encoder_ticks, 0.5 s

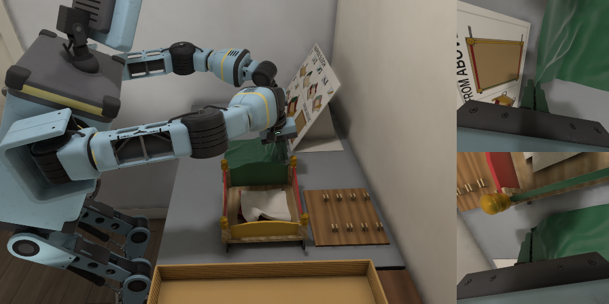R joints 127 13 -107 65 -89 74 -25, 662 -97 852, 20 -5 -98, -95 22 -21, 2. L joints 121 10 -99 50 83 -76 -62, 712 133 846, 24 9 -97, -95 24 -21, 2. Torso joints 354. Base. Camera 351 -964 1527, 12 81 -58, 98 -20 -7
3492,2194,829,2786,1035,2885,1769,2,3425,2167,917,2612,2997,1186,1343,2,354,0,0,2048

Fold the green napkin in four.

3512,2211,805,2854,1034,2868,1818,4,3432,2213,913,2711,2982,1190,1393,0,355,0,0,2048
